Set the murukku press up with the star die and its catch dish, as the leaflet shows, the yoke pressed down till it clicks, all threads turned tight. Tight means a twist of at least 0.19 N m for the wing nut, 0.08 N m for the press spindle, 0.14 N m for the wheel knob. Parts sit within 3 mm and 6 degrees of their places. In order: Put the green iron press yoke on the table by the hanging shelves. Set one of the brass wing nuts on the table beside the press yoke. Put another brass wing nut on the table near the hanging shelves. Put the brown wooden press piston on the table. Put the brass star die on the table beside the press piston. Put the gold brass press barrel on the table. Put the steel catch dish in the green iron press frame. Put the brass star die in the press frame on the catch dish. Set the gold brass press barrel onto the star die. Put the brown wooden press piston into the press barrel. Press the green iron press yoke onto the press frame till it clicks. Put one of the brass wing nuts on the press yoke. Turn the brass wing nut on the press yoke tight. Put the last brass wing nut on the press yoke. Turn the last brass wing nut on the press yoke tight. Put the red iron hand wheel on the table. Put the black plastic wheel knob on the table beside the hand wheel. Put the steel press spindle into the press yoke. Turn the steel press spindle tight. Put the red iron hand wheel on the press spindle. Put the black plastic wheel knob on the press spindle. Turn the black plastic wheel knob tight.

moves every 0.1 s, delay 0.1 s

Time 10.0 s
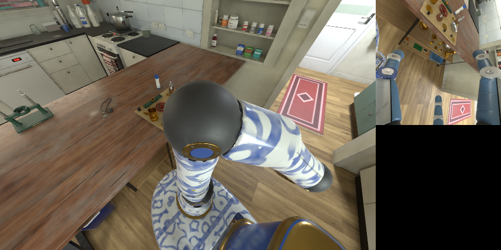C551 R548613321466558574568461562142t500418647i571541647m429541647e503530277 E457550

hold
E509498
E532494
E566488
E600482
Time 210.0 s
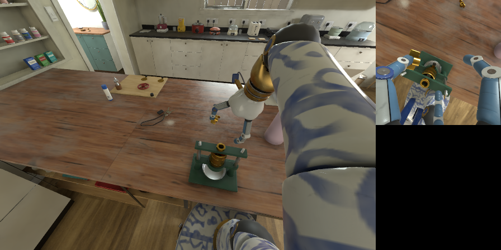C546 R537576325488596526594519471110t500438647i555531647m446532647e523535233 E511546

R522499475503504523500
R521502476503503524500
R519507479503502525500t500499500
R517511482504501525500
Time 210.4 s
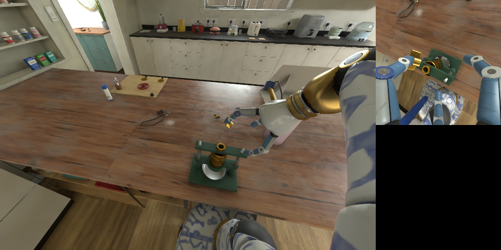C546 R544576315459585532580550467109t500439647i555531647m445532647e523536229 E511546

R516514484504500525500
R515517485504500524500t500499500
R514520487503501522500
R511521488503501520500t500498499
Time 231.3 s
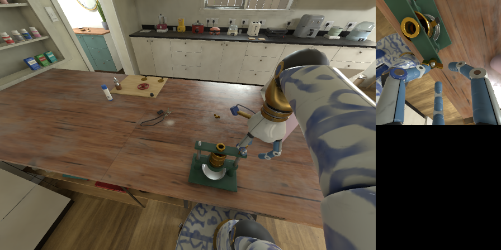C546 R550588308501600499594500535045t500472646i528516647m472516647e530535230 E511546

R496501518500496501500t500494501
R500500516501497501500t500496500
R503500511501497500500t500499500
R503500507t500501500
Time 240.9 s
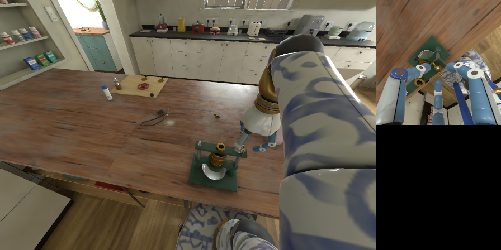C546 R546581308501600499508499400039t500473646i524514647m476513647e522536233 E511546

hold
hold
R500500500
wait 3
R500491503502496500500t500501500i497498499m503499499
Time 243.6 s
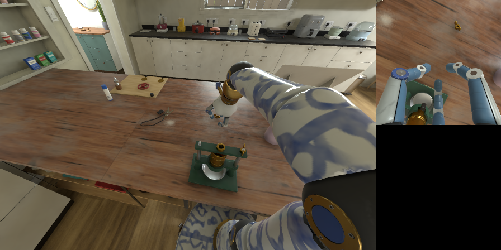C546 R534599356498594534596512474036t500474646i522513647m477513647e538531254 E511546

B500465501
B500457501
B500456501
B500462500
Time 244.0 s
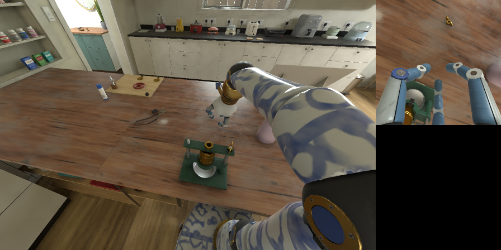C546 R534599356498594534596512474036t500474646i522513647m477513647e538531254 E511546

B500473500
B500487500
hold
hold
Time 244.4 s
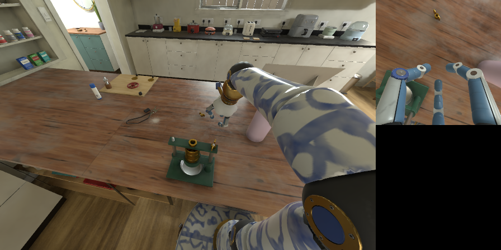C546 R534599356497594534596512474036t500474646i522513647m477513647e538531254 E511546

hold
hold
hold
R497502514499495498500
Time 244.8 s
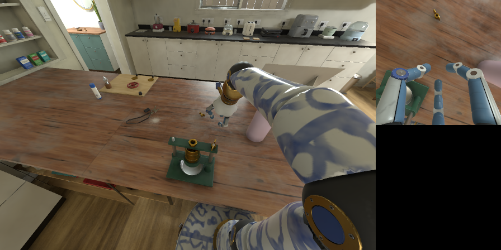C546 R534599356497594534596512474036t500474646i522513647m477513647e538531254 E511546

R493505529498490496500
R489507545498481494500
R487507552498473492500
R487509559499466489500
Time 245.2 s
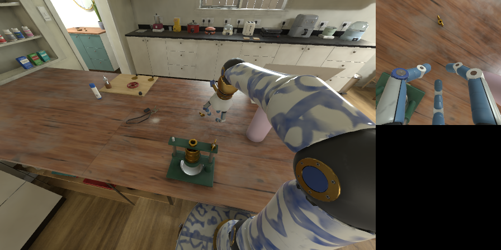C546 R532600367498595531599506489036t500474646i522513647m477513647e543533267 E511546

R487513561500462488500
R488519559499461489500
R488525555496462490500
R490533544491467492500
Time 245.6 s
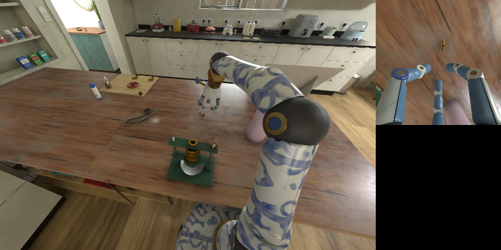C546 R526606391497596526591492540036t500474646i522513647m477513647e548544296 E511546

R492537532488473494500
R496534518490481496500
R498528508493488497500
R499516502497494498500
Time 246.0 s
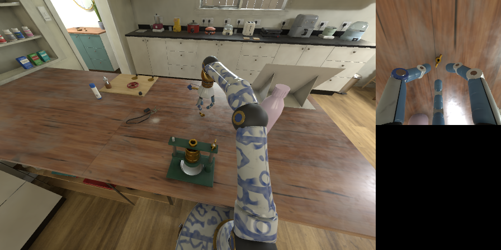C546 R523620405498600510568494573036t500474646i522513647m477513647e543566320 E511546

hold
hold
hold
hold
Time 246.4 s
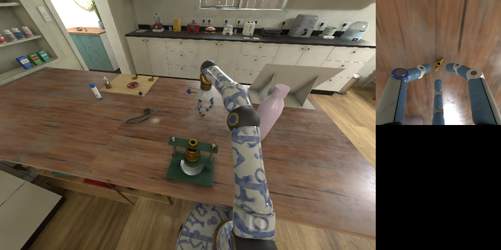C546 R523624406500600507564495577036t500474646i522513647m477513647e542569323 E511546

hold
R500500500
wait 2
R500509502
R501519503
R501522503
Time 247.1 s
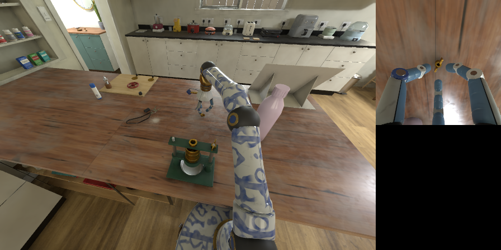C546 R523628406500600507564495577036t500474646i522513647m477513647e542570323 E511546

R500517502
R500515501
R500514501t500502500i497499500m503498500
R500509500t500504500i495497500m505497500
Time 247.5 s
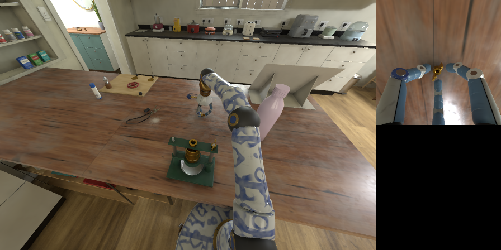C546 R523634407500600507564495577036t500474646i522513647m477513647e543571324 E511546

Rt500504500
Rt500504500i495497500m505497500
Rt500504500i495497500m505497500
Rt500504500i495497500m505497500
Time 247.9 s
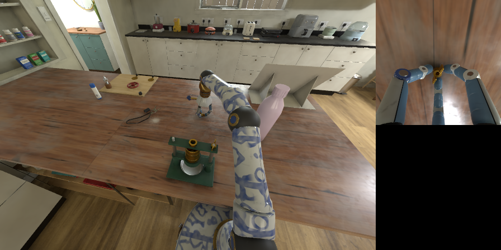C546 R523636407500600507564495577025t500479646i517510647m483510647e543571324 E511546

Rt500504501i495497500m505497500
Rt500504501i495497500m505497500
Rt500505500i495497500m505497500
Rt500502499i498499499m502499499
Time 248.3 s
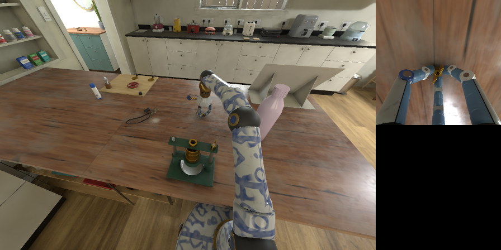C546 R523635407500600507564495577016t500483647i513507648m487508648e543571324 E511546

Rt500508496i490494494m510494494
Rt500514492i482490488m518490488
R501500500t500518490i478487484m522487484
R501492500m521487485
R500484500i479488486
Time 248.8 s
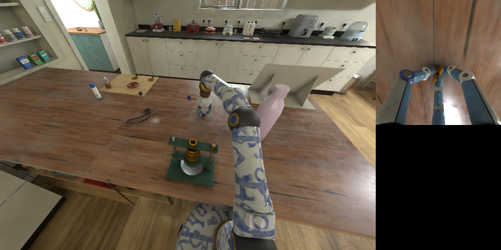C546 R523636407500600507564495577012t500485646i511506646m488507646e543571324 E511546

R500478500i479490487
R500477499t500511495i485493492m515490491
R500477499
R500480500500499500500
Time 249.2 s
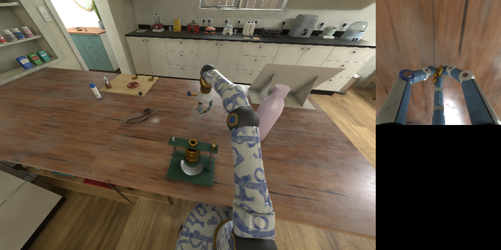C546 R523628407499600507564495577012t500485646i511505646m489507646e542571323 E511546

R500488500t500512494
hold
hold
hold
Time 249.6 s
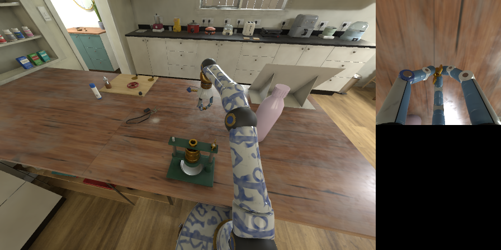C546 R523622407499600507563495577012t500484646i511506646m488507647e541571324 E511546

R498485497501496500500
R495470491503491500500
R489460480508485500500i484494491m514489490e514460469
R483458469513480500500t500513494i483493491m515488490
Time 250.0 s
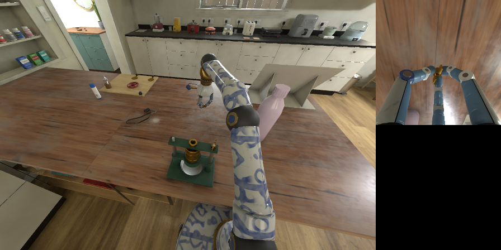C546 R521613403498599512553490584012t500484646i511506646m488507647e543563317 E511546

R478458459516475499500t500515493i482492489m518487488
R475462453516472498500t500516492i480490488m520486486
R475466450512470496500t500517491i480490487m522486485
R476469449507468494500
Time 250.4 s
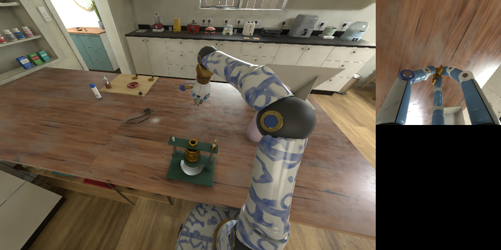C546 R512598388493595531522471593012t500484646i510506646m488506647e547545297 E511546

R476472449503467492500m521486485
R477473448501467491500
R478474447498467491500
R478475446495467491500
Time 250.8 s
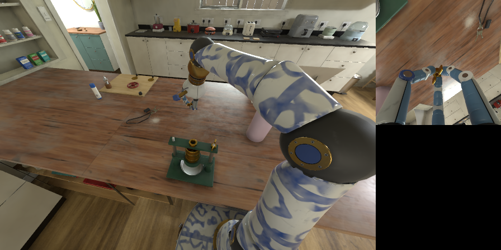C546 R502586366490594532475466591011t500485646i510506646m488506647e544535275 E511546

R478477446490468491500
R479479445485469491500
R480483445483471492500
R482488446484474493500
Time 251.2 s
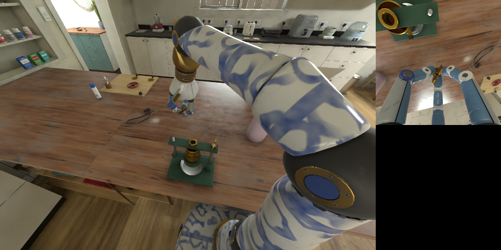C546 R493578343492599514433484573011t500485646i510506646m488506647e540533266 E511546

R485497452488480495500
R488506460491485497500
R493514474495492499500
R497518486
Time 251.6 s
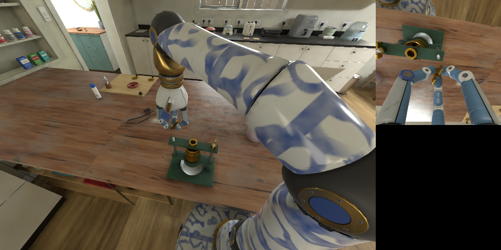C546 R487579324497600498416498554011t500485646i510506646m488506647e537532261 E511546

R499512495
R500504498
hold
hold
hold
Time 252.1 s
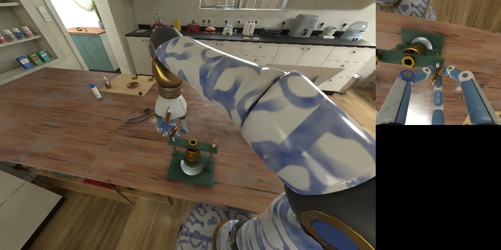C546 R487582322497600497416499554011t500485646i510506646m488506647e536532258 E511546

R500500500
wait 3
R498505498502500499500
R496510497504500498500
R497511497503500498500t499517491i481491488m522486485
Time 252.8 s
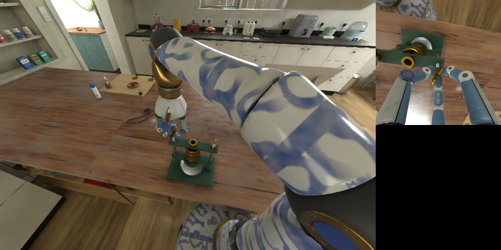C546 R486583322497600498416498554011t500485646i510506646m488506647e535532257 E511546

R499509499
R501509500
R500509500
R500506500
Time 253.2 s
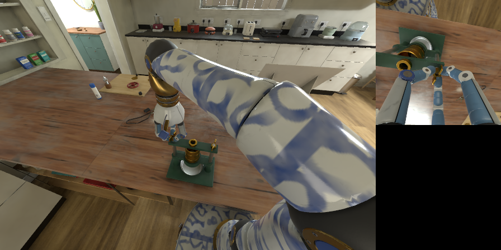C546 R486587321499600501416499553011t500485646i510506646m488506647e534532255 E511546

hold
hold
R499502500500509500500
R499502500500518500500e496501496
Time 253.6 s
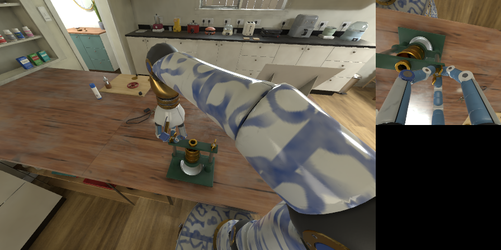C546 R486589321499600501416498554011t500485646i510506646m488506647e534532255 E511546

R499502500500523500500
R499502500500524500500t499513494i486494492m517489489
R499502500500516500500t500504498i495498498m506496497
Rt500499500i501500500m499500500
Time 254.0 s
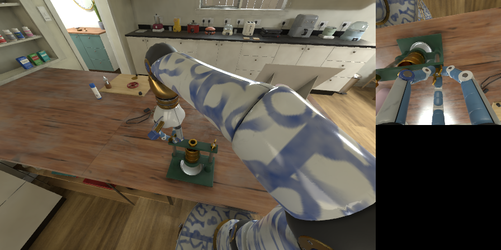C546 R486588321499600502437498578012t500485646i510505646m488507647e533532254 E511546

Rt500499500i501501500m499500500
R500502500t500498500i502501500m499500500
Rt500498500i502501500m499500500
Rt500494500i506504500m495503499
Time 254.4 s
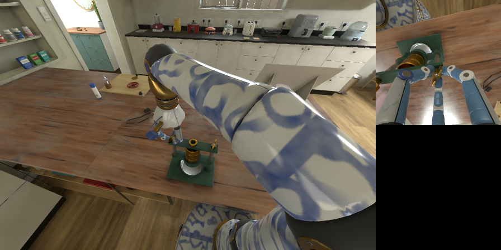C546 R486589321499600502439498579016t500482646i512506646m485508647e533532254 E511546

Rt500489500i512507500m489506499
Rt500487500i514509500m485508499
Rt500492500m490506500
Rt500496500
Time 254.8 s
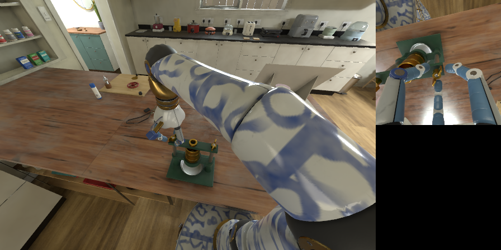C546 R486589321499600502439498579042t500470647i523513646m474514646e533532254 E511546

hold
R500499501
R498495505499500499500
R495492508498500499500
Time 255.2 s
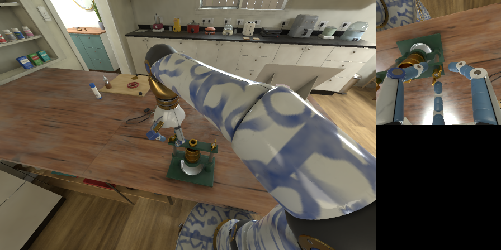C546 R486589322500600502439499579048t500468647i527516646m472516646e533532254 E511546

R489494505499498499500
R484498498500496499500
R482500498500495500500
R484500505500495501500
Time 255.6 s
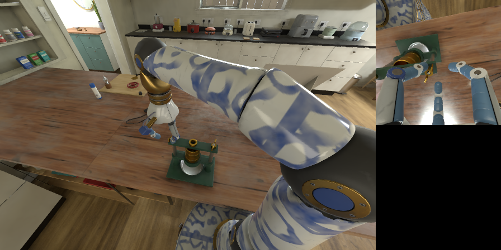C546 R481587323501600500436501577048t500468647i527516646m472516646e539532266 E511546

R488500511500495501500
R491500515500494500500m500500501
R498501516500495500500t500504499
R504501516500495500500t500505499
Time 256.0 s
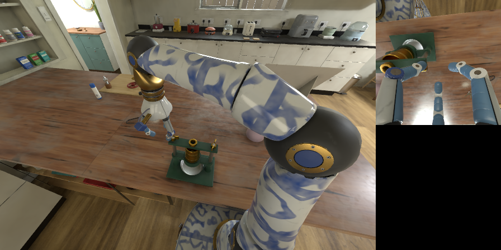C546 R476587328501600500429501571051t500464647i527516646m472517647e540536279 E511546

R512500513500495500500t500506499
R516500508500494501500
R518500500501494500500
R517500493501494500500t500498501
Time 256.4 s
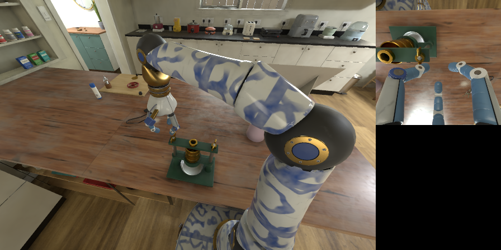C546 R480587331500600500425501566046t500472646i527516646m472516647e541536280 E511546

R512500487500494500500t500496501
R507500482500494500500t500494501
R500501481500494500500t500493502e493495475
R493501481500495499500t500493502e494497484
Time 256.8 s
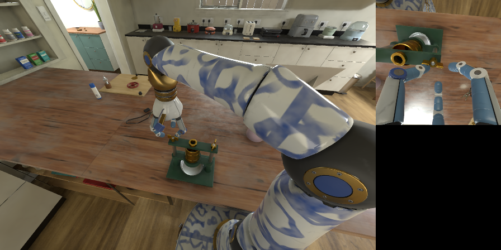C546 R485587326500600501420500559046t500471646i527516646m472516647e541533268 E511546

R488501486499495499500
R483500490499495500500t500497500
R482499498500495501500
R483500504500495501500
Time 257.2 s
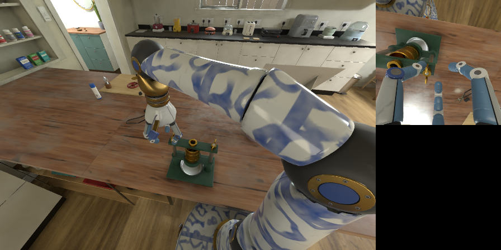C546 R479587321501600500415501553051t500463648i527516646m472516647e540533267 E511546

R487500510500495500500t500504499
R491500514500495500500t500506499
R498500516500495500500t500507499
R505501517500494501500t500508499
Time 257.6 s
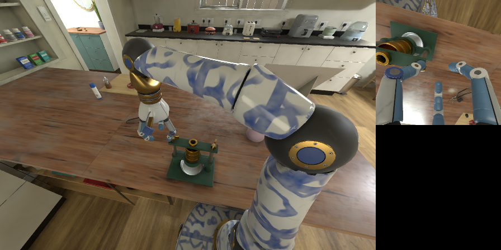C546 R474587325501600500411501546052t500463647i527516646m472516647e540536279 E511546

R513501514500494501500
R517500508501494500500t500503499
R518500499501494500500
R517500493500494500500t500497501
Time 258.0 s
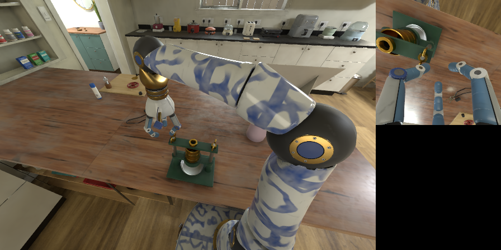C546 R480587329500600500407500538045t500474645i527516646m472516647e543536279 E511546

R513500487500495500500t500495501e504493476
R508500483500495499500t500493502e499493473
R501501480500495499500t500493502e495494475
R495501481499495500500t500493502e494496482
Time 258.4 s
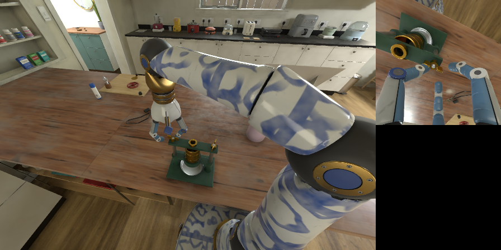C546 R483587323501600501405501531047t500470646i527516646m472516647e543533268 E511546

R495501488499497500500
hold
hold
R500500499500500500500t500502500
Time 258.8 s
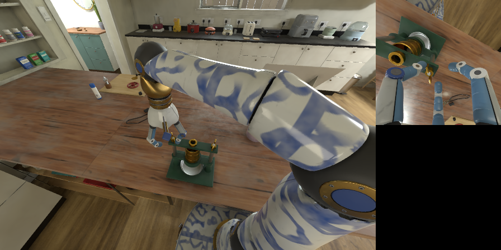C546 R482588320501600500404501528051t500464647i527516646m472516647e542532266 E511546

hold
Rt500503499
R499499499t500503499
R493499497500498500500t500503499
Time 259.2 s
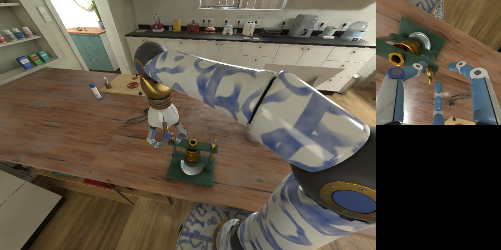C546 R482588320501600500404501528050t500466647i527516646m472516647e542532266 E511546

R486500495500496500500t500503499
R483500498500495500500t500504499
R484500504500495500500t500505499
R487500510500495501500
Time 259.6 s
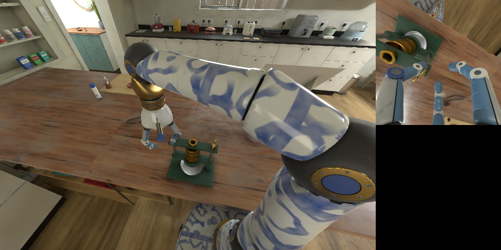C546 R477588319501600500402501522050t500465647i527516646m472516647e541533270 E511546

R491500514500495501500t500506499
R498500516500495500500
R505500516500494500500t500505498
R512500513501494500500
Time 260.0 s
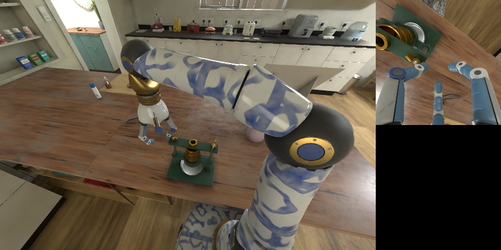C546 R474588324501600500401501515046t500471646i527516646m472516647e541536280 E511546

R517500508501494500500t500499500
R518500500500495500500t500497501
R517500493500495500500t500495502
R514501487500494500500t500493502e506494476
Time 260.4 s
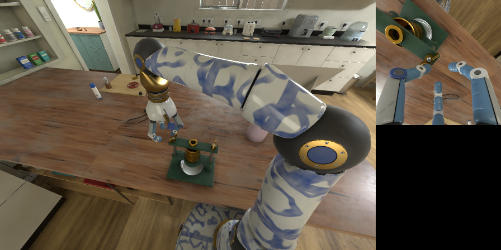C546 R480588326501600500400501507044t500475644i527516646m472516647e544536279 E511546

R509501482500494500500t500492503e504495477
R501501481500495500500t500492502e502496483
R494500480500495500500e500497490
R489500484499494500500
